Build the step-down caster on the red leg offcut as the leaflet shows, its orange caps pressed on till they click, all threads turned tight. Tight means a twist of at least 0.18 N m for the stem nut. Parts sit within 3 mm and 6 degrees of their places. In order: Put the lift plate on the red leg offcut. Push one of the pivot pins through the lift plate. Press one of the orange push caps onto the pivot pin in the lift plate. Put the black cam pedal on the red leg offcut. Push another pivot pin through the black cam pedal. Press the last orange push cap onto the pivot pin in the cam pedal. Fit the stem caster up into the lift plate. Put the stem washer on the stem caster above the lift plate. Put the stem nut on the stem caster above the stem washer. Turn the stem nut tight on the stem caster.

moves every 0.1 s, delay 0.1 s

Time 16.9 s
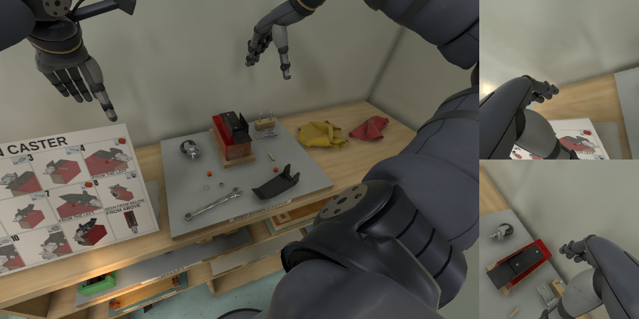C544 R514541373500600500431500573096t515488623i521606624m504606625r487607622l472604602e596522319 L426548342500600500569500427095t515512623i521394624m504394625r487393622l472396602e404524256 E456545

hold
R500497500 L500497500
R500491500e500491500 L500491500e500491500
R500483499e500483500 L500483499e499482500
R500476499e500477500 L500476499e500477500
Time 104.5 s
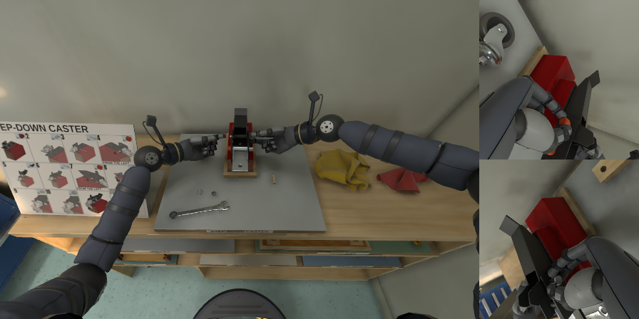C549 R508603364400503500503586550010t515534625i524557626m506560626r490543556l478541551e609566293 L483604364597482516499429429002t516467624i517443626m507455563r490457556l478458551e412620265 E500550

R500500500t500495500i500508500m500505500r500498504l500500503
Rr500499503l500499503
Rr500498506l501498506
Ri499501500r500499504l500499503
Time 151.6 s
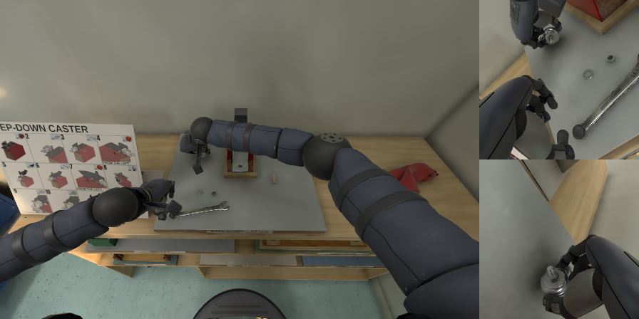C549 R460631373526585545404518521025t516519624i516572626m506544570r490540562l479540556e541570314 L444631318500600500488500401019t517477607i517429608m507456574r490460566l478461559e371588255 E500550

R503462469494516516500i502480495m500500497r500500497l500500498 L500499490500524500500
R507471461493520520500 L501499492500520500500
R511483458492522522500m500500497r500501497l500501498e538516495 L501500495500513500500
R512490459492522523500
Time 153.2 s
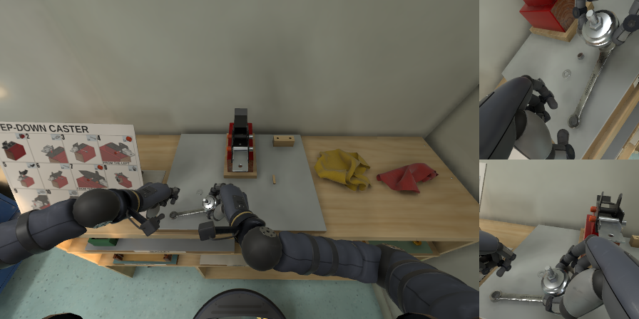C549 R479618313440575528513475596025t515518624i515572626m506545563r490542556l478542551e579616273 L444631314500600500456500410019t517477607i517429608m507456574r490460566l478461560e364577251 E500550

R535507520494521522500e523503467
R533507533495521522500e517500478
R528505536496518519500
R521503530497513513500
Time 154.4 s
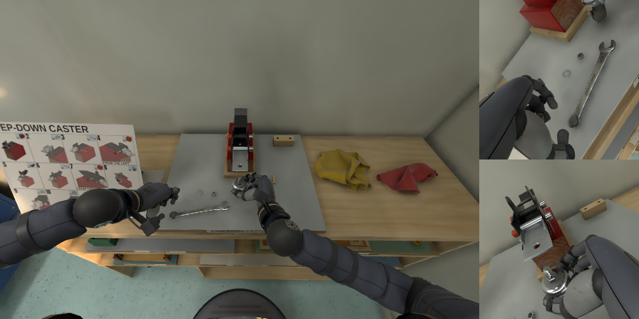C549 R498621331429551548556500583025t515518624i515572626m506545563r490542556l478542551e590618257 L444631314500600500456500410019t517477607i517429608m507456574r490460566l478461560e364577251 E500550

R501493516e500494517
R501491512499500499500
R501490506
R500489502
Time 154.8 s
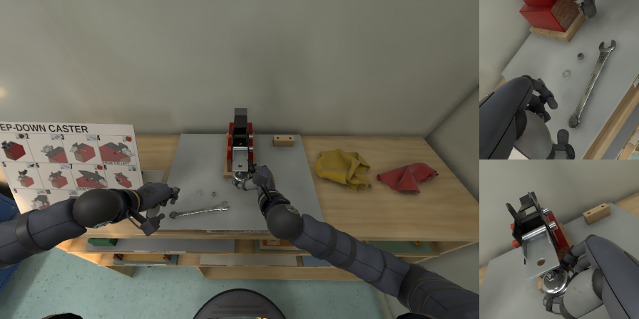C549 R498618337429553547556501583025t515519624i515572626m506545563r490542556l478542551e589616263 L444631314500600500456500410019t517477607i517429608m507456574r490460566l478461560e364577250 E500550

R499489500
R499489500
R499490500
R499492499
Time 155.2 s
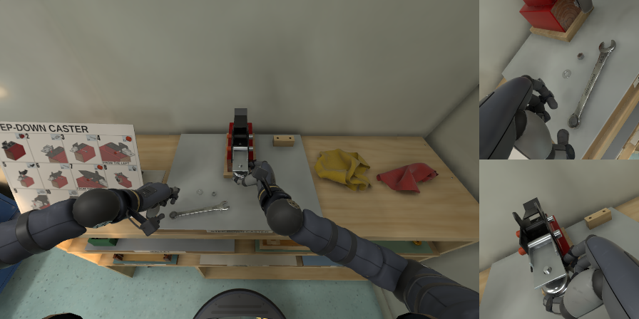C549 R498614337430553547556501583025t515519624i515572626m506545563r490542556l478542551e588616265 L444631314500600500456500410019t517477607i517429608m507456574r490460566l478461560e364577251 E500550

hold
hold
hold
hold
L507500508500495500500
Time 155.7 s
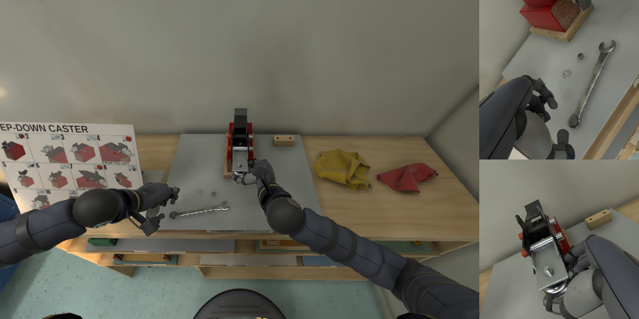C549 R498613337429553547556501583025t515519624i515572625m506545563r490542556l478542551e588616266 L444631314500600500456500410019t517477607i517429608m507456574r490460566l478461560e364577251 E500550

L514500517500488500500
R500499500 L521500525500478500500
L525500530500470500500
L527499533501466500500
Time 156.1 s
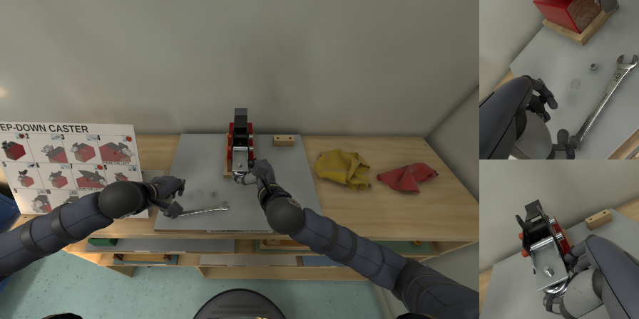C549 R498613337429553547556501583025t515519624i515572625m506545563r490542556l478542551e588616266 L449631321500600499473499404019t517477607i517429608m507456574r490460566l478461560e372589258 E500550

L526499532501467500500e558537541
L522499525500475501500
L516499518500485501500
L509499509501493500500
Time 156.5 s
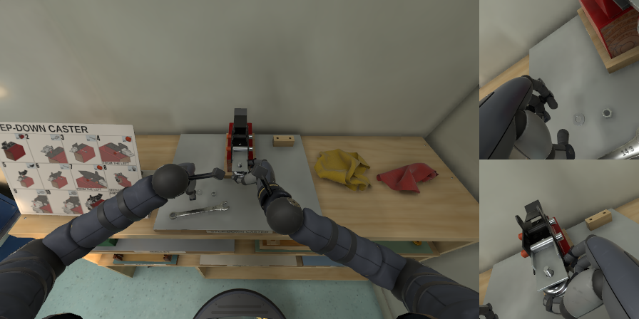C549 R498613337429553547556501583025t515518624i515572625m506545563r490542556l478542551e587616265 L461631334500600499520499402019t517477607i517429608m507456574r490460566l478461560e394605273 E500550

hold
Lt499500500
hold
L500501500500501500500
L500505500500504500500
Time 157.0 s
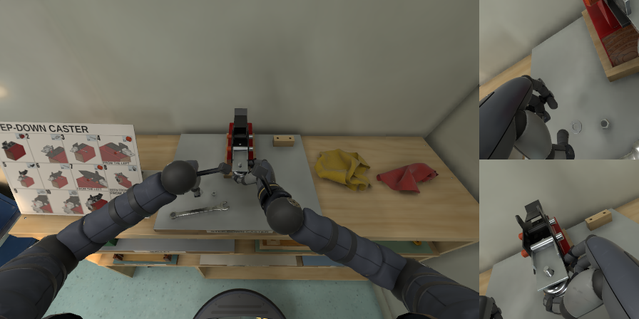C549 R498613337429553547556501583025t515519624i515572625m506545563r490542556l478542551e588616266 L462631336500600500524500403019t517477607i517429608m507456574r490460566l478461560e399607276 E500550

L499509499500507500500
L499512498500512500500
L500514499500515500500
L500517499500514500500
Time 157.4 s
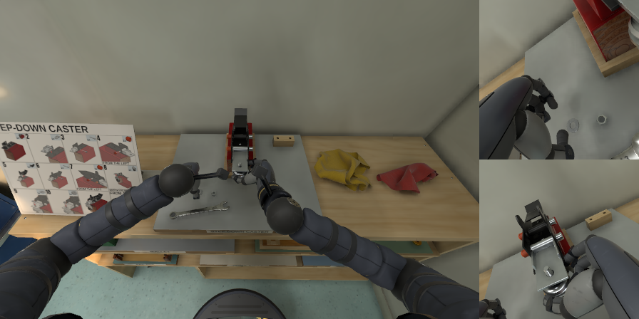C549 R498613337429553547556501583025t515519624i515572625m506545563r490542556l478542551e587616266 L462634336500600500514500401019t516477607i517429608m507456574r490460566l478461560e396606274 E500550

L500518499500510500500
L500517499500505500500
L500514499500502500500
L500508500
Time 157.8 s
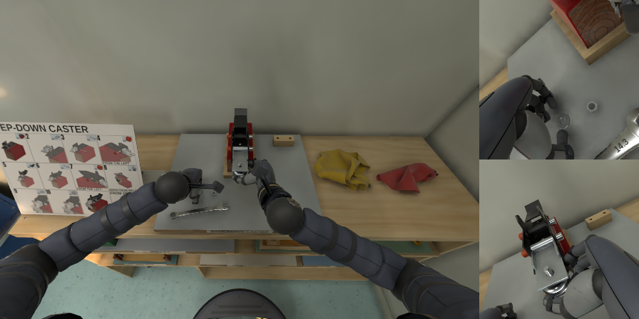C549 R498613337429553547556501583025t515519624i515572625m506545563r490542556l478542551e588616266 L462642336500600500498500400019t516477607i517429608m507456574r490460566l478461560e392605271 E500550

hold
hold
Lt501496500i500503501
Lt501495500i500504501
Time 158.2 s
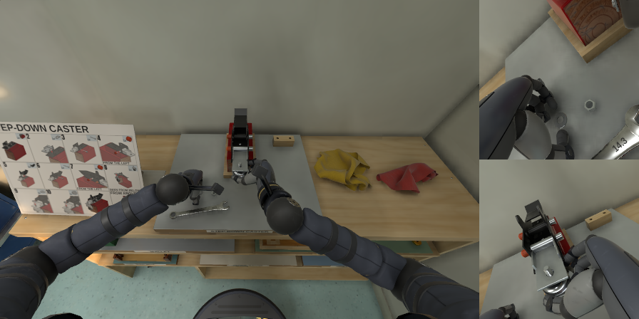C549 R498613337429553547556501583025t515519624i515572625m506545563r490542556l478542551e588616266 L462643336500600500498500400019t516478606i517429607m507456574r490460566l478461560e392606270 E500550

hold
Li501505500
hold
Lt500498500i500504500
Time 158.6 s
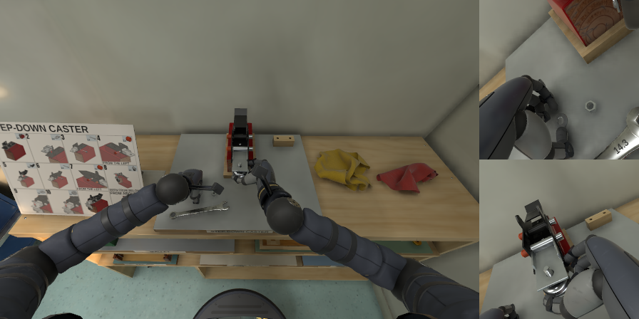C549 R498613337429553547556501583025t515519624i515572625m506545563r490542556l478542551e587616266 L462643336500600501498501400014t517474606i517432607m507456574r490460566l478461560e392606270 E500550

Lt500503501i500504501
Li500504501
Li500504501
Lt500502500i500504500
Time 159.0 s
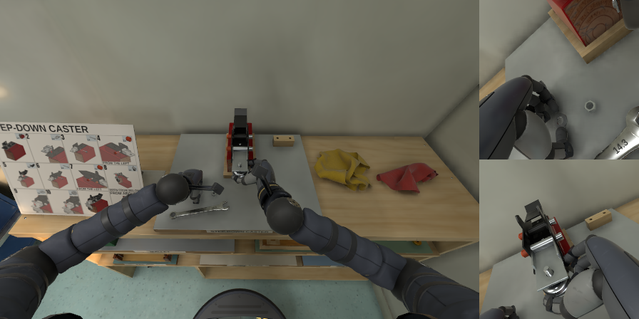C549 R498613337429553547556501583025t515519624i515572625m506545563r490542556l478542551e587616266 L462643336500600501498501400013t517474606i518436607m507456574r490460566l478461560e392606270 E500550

Li500505500
hold
Li500504501
Li500504501
Li500504501
Li500505500
Li501505500
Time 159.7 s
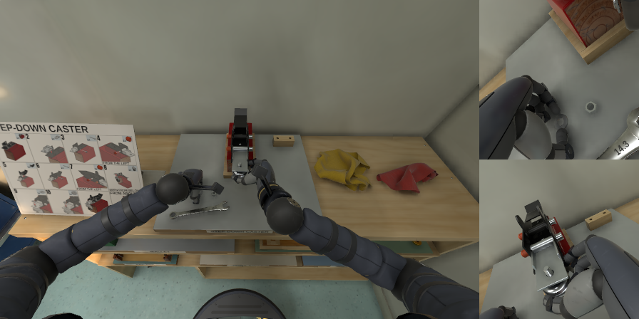C549 R498613337429553547556501583025t515519624i515572625m506545563r490542556l478542551e587616266 L462643337500600501498501400012t517476606i518440608m507456574r490460566l478461560e392606270 E500550

hold
Li500505500
Li500505500
Lt500499500i500501500
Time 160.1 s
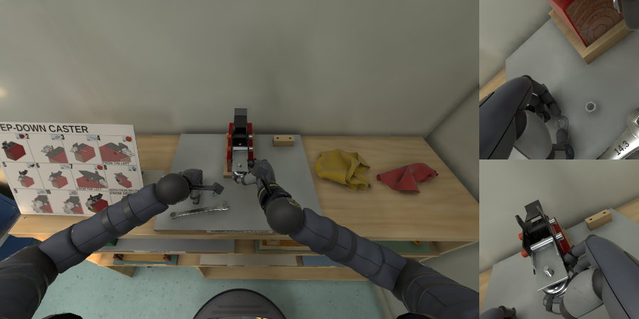C549 R498613337429553547556501583025t515519624i515572625m506545563r490542556l478542551e587616266 L462643337500600501498501400011t517477606i518443608m507456574r490460566l478461560e392606270 E500550

Lt500496499i500502498m500500498r500500498l501499499
L499504496i500503498m500500497r500500497l501500497
L499500497i501504499m500500497r500500497l501500497
L500495498m500500497r500500497
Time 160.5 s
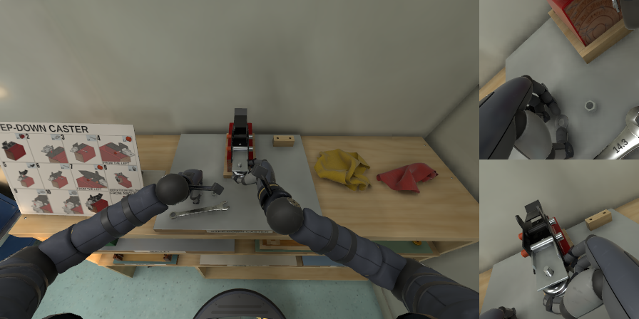C549 R498613337429553547556501583025t515519624i515572625m506545563r490542556l478542551e587616266 L462643336500600501498501400010t517474606i518441608m507456572r490460564l479461558e392606270 E500550

L500486499500498500500i501505498m500500497r500500497l500500498
L502475500500494500500i501505497m500500497r500500497l500500498
L507463500500486500500t499499499i500504498m500500497l500499498e518500522
L511457500500481500500t499500499r500499499
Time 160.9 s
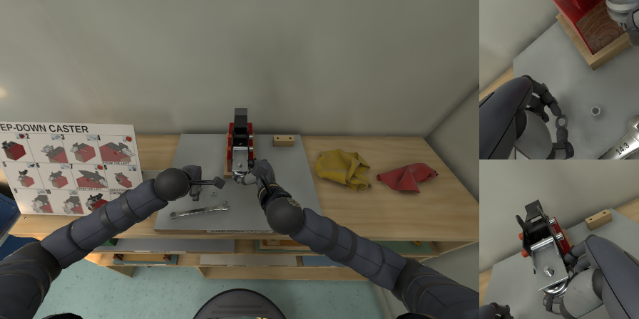C549 R498612337430553547556501583025t515519624i515572625m506545563r490542556l478542551e588616266 L463635336500600500504500400010t517474607i519442608m507456568r490460560l479461555e393605272 E500550

L510465500500483500500r500498500
L506478500499487501500t500499499i501504498m500500501
L504484500499490501500i501503498
L505485500500491500500e509490519
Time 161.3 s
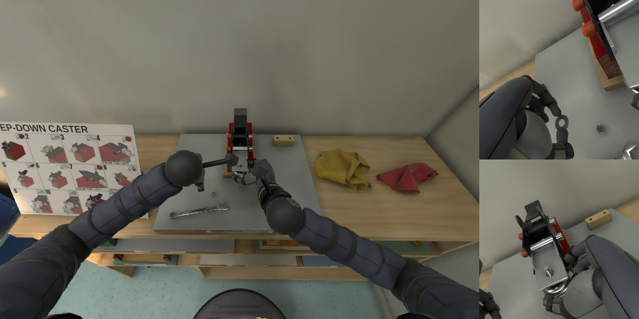C549 R498612337429553547556501583025t515519624i515572625m506545563r490542556l478542551e587616266 L466622336500600500527500404010t517475606i518442608m507456567r490458560l479460554e404606282 E500550

L507485500501491500500l500500501e498471529
L507485500500492500500e486444541
L505483500499488500500e488426547
L504478501499483500500e498418545
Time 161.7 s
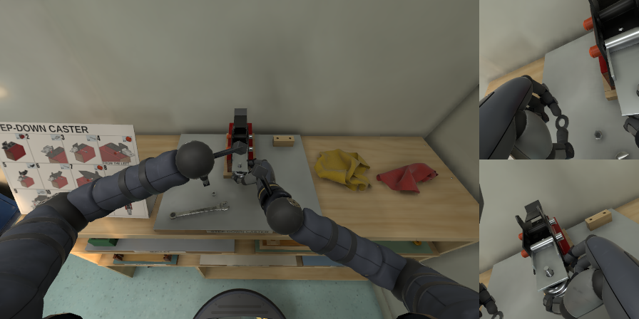C549 R498613337429553547556501583025t515519624i515572625m506545563r490542556l478542551e587616266 L469615336500600500540500408010t517475607i519442608m507456567r490458560l479460555e404594294 E500550

L506474501499481500500t499498499e509422537
L511470500499479500500i500504498l500500499e523422531
L517466500499474500500t499497499m500500499r499500499l500499499e535422526
L524466501500472500500i501505498m500500498r499500498l500499498e546432519
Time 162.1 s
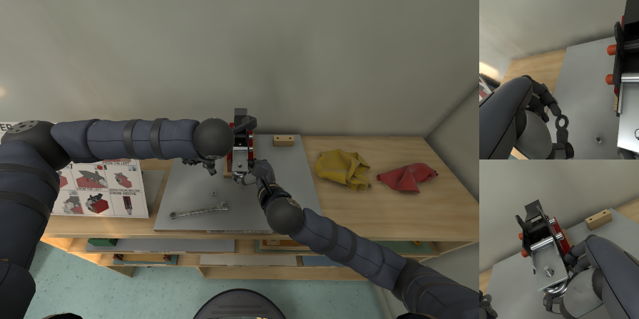C549 R498613337429553547556501583025t515519624i515572625m506545563r490542556l478542551e588616266 L473604336500600500565500424010t517475607i518442608m507456567r490458560l478460554e408560311 E500550

Re502497502 L532472501500472500500e552447512
L537488500500474500500m500499498r500499498e554461507
L539505500499477500500e556475503
L534514501499482500500e551487501
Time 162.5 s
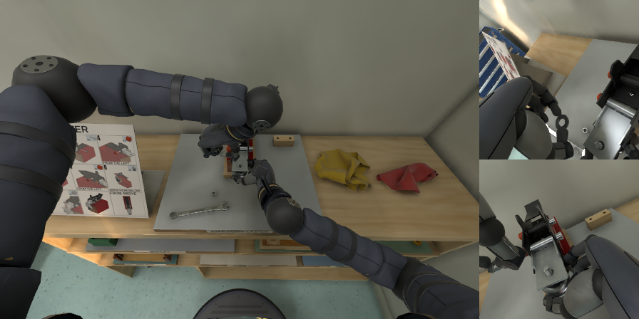C549 R498612337429553547556501583025t515519624i515572625m506545563r490542556l478542551e588616266 L487595337499600500590501456010t517474607i519442609m507455565r490458558l478459553e429535317 E500550

L525516501500488499500e536493499
L514512500500493499500e521495498
Le508498499
L500500500t499499498i500504497
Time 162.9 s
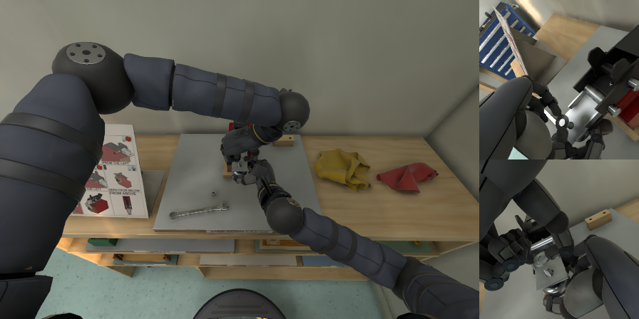C549 R498612337429553547556501583025t515519624i515572625m506545563r490542556l478542551e588616266 L496601337499600499596501472010t517474607i519442609m507455565r490457558l478459553e446531317 E500550

Lt499500499i500503498m500501501r500501501
Lm500501502r500501502l501500501
L500502499501500500500i501504498m500501502
L498507499501501501500t500498499m500500502l501501502
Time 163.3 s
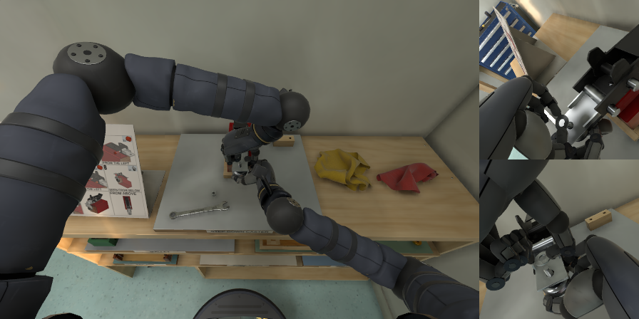C549 R498612337429553547556501583025t515519624i515572625m506545563r490542556l478542551e588616266 L496601337500600499596500472010t516475607i518442608m507456566r490458559l479459553e446531316 E500550

L498511499501501502500
L499510499
L500509500
L500509500
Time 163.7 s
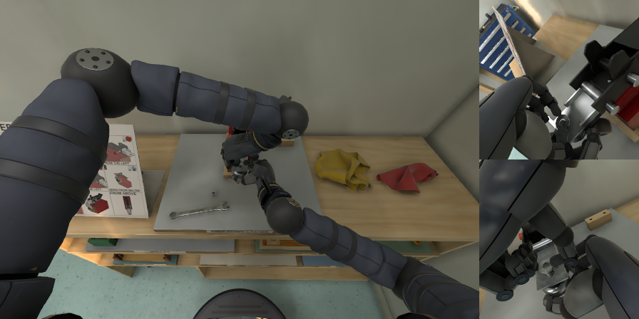C549 R498612337429553547556501583025t515519624i515572625m506545563r490542556l478542551e588616266 L496605337498600501596502471010t517475607i519442608m507456567r490458560l479460555e447533317 E500550

L500507499
Rt503518496i502482495r500501500
hold
hold
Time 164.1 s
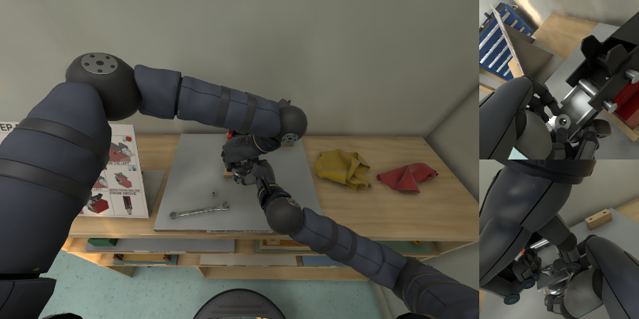C549 R498613337429553547556501583024t513519624i514571625m506545563r490543556l478542551e588616266 L496607337498600501596502471010t517475607i519442608m507456567r490458560l479460555e448535317 E500550

Lt500499500i500502500
Rt505518496 Lt500500501i500501500
Lt500502500i500498500
Lt500503500i500497500
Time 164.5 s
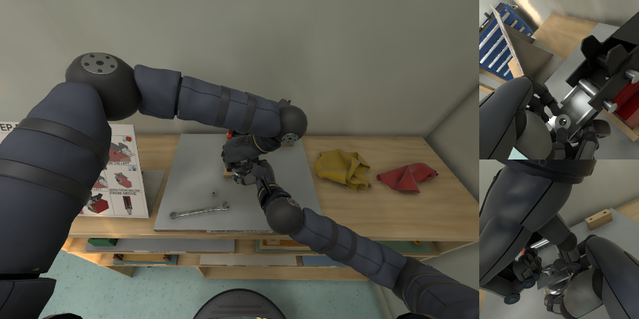C549 R498613337429553547556501583024t514519624i514571625m506545563r490543556l478542551e588616266 L496607337498600501596502471010t517475607i519442608m507456567r490458560l479460555e448535317 E500550

Lt499505500i499495500
Lt500502500i499491500m500500503r500500502l500500502
Lt500498499m500500505r500500503l500500503
Rt500518496 Lt501496499m500500505r500500503
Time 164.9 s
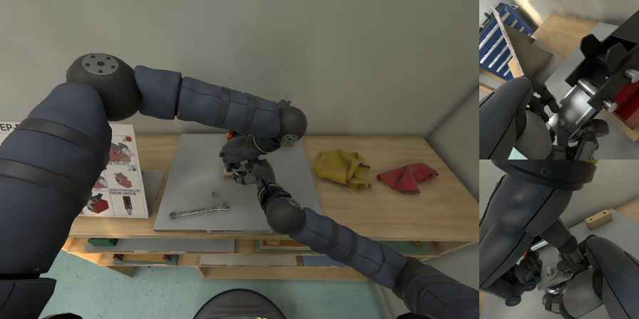C549 R498612337429553547556501583024t517519624i514571625m506545563r490543556l478542551e588616266 L496608337498600501596502471018t516479607i518434608m507456569r490459561l479460556e448535317 E500550

L500494500l500500502
L500485500500501500500m499500502r500500502e499487498
L496475500500508500500t500499500l500500501e495470494
L491467499500520500500e483463492
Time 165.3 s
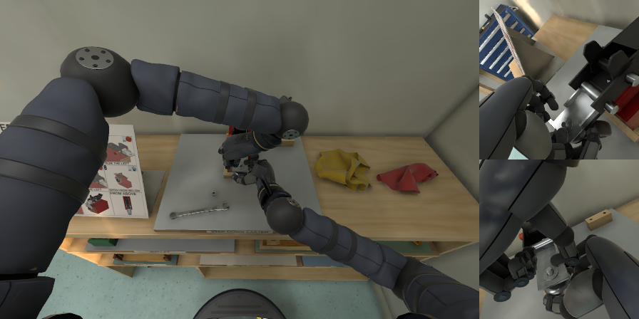C549 R498613337429553547556501583024t515519624i514571625m506545563r490543556l478542551e588616266 L496604337498600501595502469016t517475606i518432608m506456574r490459564l478460558e448533316 E500550

L483471498500529500500r500501501l501500501e467469492
L473485499499533500500e454479492
L467499499499536500500r500501501l500501501e446489491
L467508499499538500500
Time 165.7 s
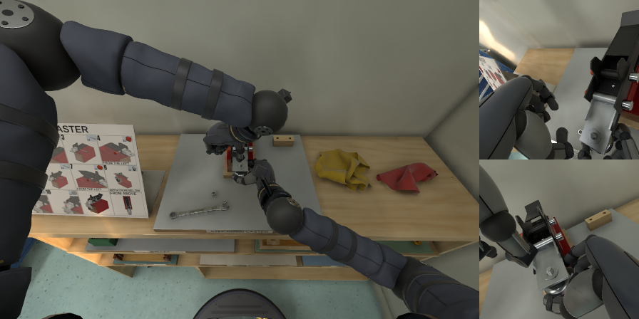C549 R498613337429553547556501583024t515519624i514571625m506545563r490543556l478542551e588616266 L487594337498600501573502432015t517475606i518432608m506456574r490459565l479460559e435520314 E500550

L470512499500539500500
L472515499500540500500
L475517498499540500500l501500500
L477520498499540500500
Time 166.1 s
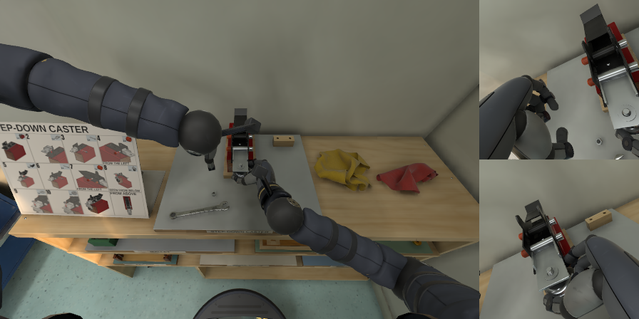C549 R498613337429553547556501583024t515519624i514571625m506545563r490543556l478542551e588616266 L474600337499600501522501402015t517475606i518432608m506456574r490460566l478461560e409521307 E500550

L481523498500540500500
L486526498500539500500e460516475
L493530498499539500500e473518482
L500533498499540500500e482524490
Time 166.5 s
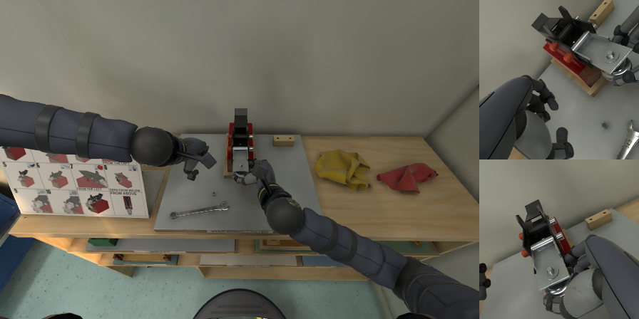C549 R498613337430553547556501583024t515519624i514571625m506545563r490543556l478542551e588616266 L467610336499600501463500407015t517475606i518432608m506456574r490460566l479461560e388528297 E500550

L507534499499539499500e493524499
L513535498499537499500e505520509
L516531498500531499500e512517514
L516524499501522499500e512514513
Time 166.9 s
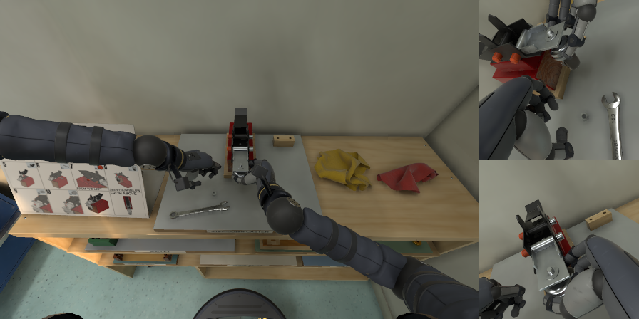C549 R498613337430553547556501583024t515519624i514571625m506545563r490543556l478542551e588616266 L471626335500600499419499441015t517475606i518432608m506456574r490460566l479461560e385538296 E500550

L511515499501513500500e509510509
L505506499500506500500e504505504
Rt500518496
hold
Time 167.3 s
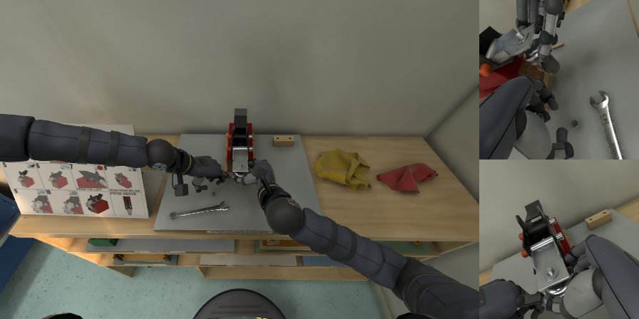C549 R498613337429553547556501583024t515519624i514571625m506545563r490543556l478542551e588616266 L475631334500600500410500456015t517475606i518432608m506456574r490460566l479461560e388542300 E500550

hold
L501509498500498500500t500498500i500502500
L501518497500497500500t500496499i500504499m500500497r500500498l500500498
L501523498500497500500t500499500i500501500m501500500r500500501l500500499
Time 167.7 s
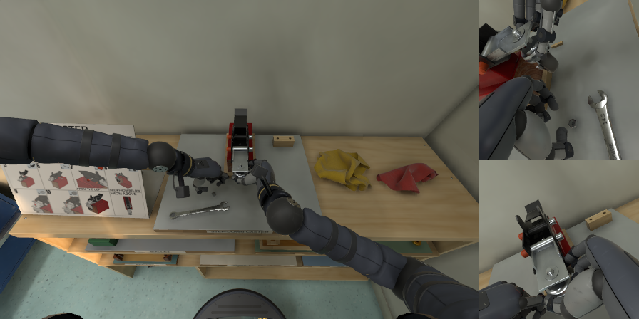C549 R498613337429553547556501583024t513519624i514571625m506545563r490543556l478542551e588616266 L475634334500600500411500454014t517474606i518433608m506456574r490460566l479461560e388544300 E500550

L501523499m500500501r500500501l500500501
L500519499m500500502l500500501
L500512499
L500506500
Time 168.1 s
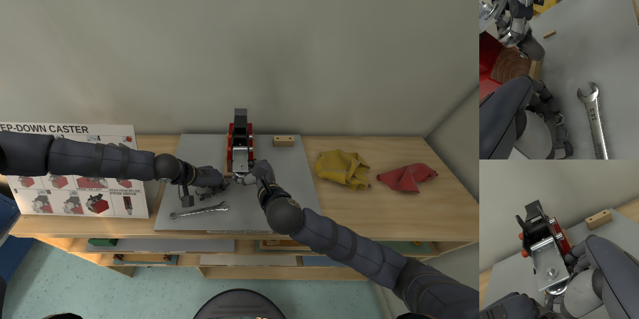C549 R498613337429553547556501583024t513519624i514571625m506545563r490543556l478542551e588616266 L475642334500600500412500453013t517473606i518433608m506456574r490460566l479461560e389552301 E500550

hold
Li499499501
hold
Lt501496500i500503501
Li501504501
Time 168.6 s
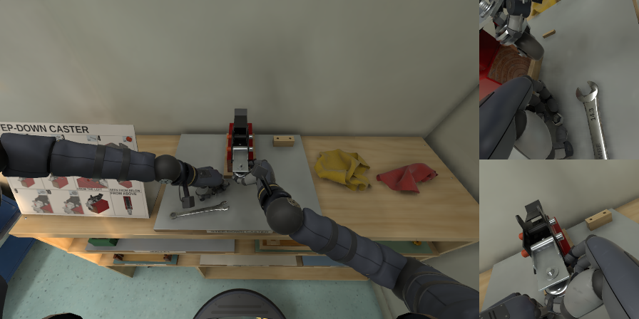C549 R498613337429553547556501583024t513520624i514572625m506545563r490543556l478542551e588616266 L475643334500600500412500453013t517473606i517434607m506456574r490460566l479461560e389553301 E500550

Lt500496501
Rt503518496i503481495 Lt500497500i500504500
Li500504500
Lt500498500i500504500
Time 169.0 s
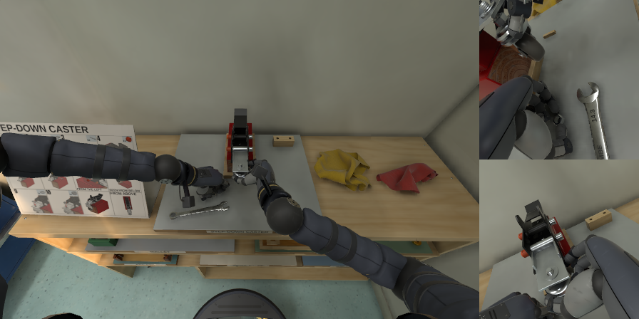C549 R498613337429553547556501583024t514519624i514572625m506545563r490543556l478542551e588616266 L476643334501600500412500453007t517469606i518437607m506456574r490460566l479461560e389553301 E500550

Lt500497500i500504501
hold
Lt500497500i500504500
Lt500501500i500501500
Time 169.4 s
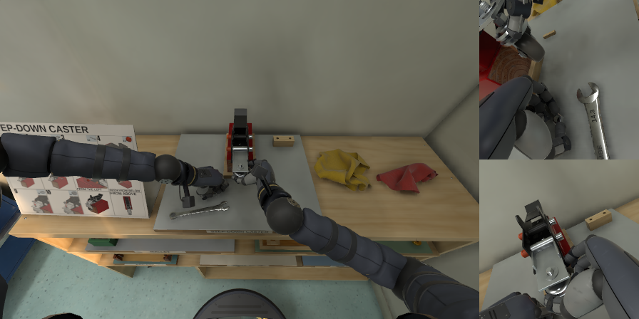C549 R498613337429553547556501583024t514519624i514571625m506545563r490543556l478542551e588616266 L476643334501600500412501453003t517467606i518439608m506456574r490460566l479461560e389553301 E500550

Lt501498498i501503498m500500498r500500498l500500498
Lm500500497r500500497l501500497
L498502498i500504499m500500497r500500497
R500499500502500503500 L498498498m500500497r500500497l501499497
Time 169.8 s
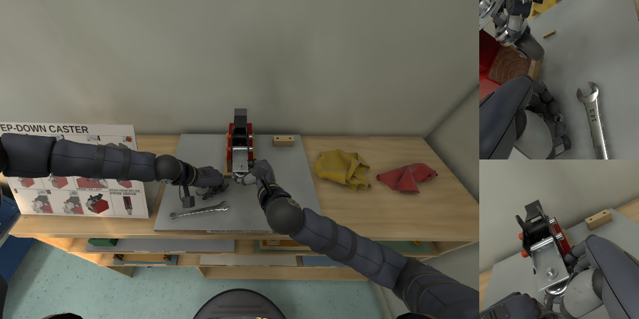C549 R498613337429553547556501583024t514519624i514571625m506545563r490543556l478542551e588616266 L476643334501600500412501453003t518466605i519440607m506456572r490460564l479461558e389553301 E500550

R500499499504501506500 L498492499500499501500m500500497r500500497
R501500498506503509500 L499482500501496500500t500497499m500500497r500500497l500500498
R501500498508504511500 L501473499500491500500m500500497r500500497l500500498
R500500498509504511500e500505486 L501467499499480500500i501504498m500500497e490498492
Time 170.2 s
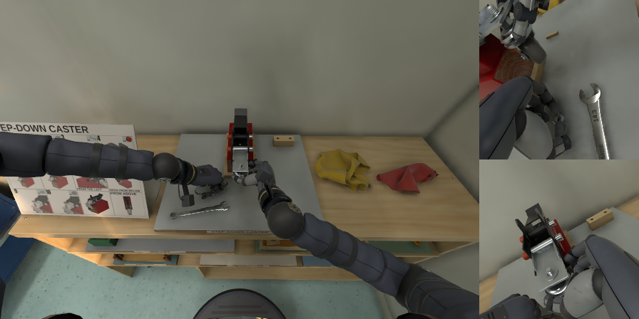C549 R498612337426545551557501582024t514519624i514571625m506545563r490543556l478542551e589617261 L475639334500600500413500450002t518466606i518441607m506456568r490460561l479460555e388552299 E500550

R500500498509503511500e497508481 L500463500500469500500m500500497r500499498l500499498e492502493
R501501498508503511500 L500464500501463500500e498503498
R501501498507503510500 L500466500500462500500e507500506
R501500498506503508500 L501469500500461500500m500499499r499499499l500499500e516496514
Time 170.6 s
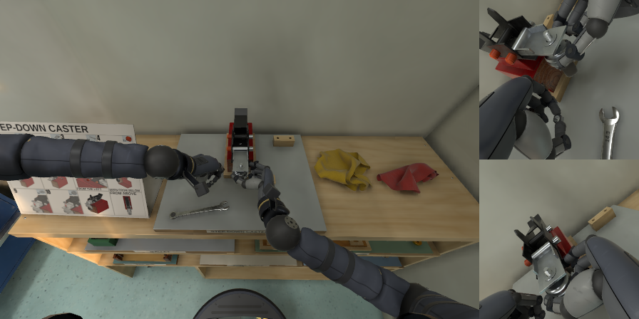C549 R498612337423525559561501579024t514519624i514571625m506545563r490543556l478542551e587621253 L475624334500600500440500420002t518466606i518441607m506456565r490459558l479460552e385552297 E500550

R500500498505502506500 L502471500500461501500
R500500499503501503500 L502472499500462501500
L503473499499462500500
R501499499 L504474500499461500500e537491523
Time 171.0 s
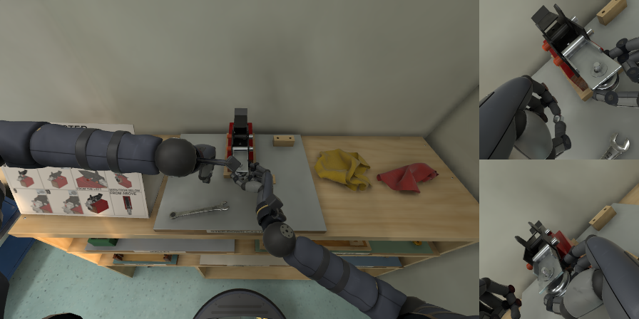C549 R498612337423514563564501577024t515520624i514571625m506545563r490543556l478542551e585623248 L475611334500600501494501400003t518466606i519441607m506455564r490458558l478459552e393550304 E500550

Re501499499 L507474500499461501500e543481523
L512476501499462501500e549465520
L517479501499462501500e554456516
L523484503499462501500e560455511
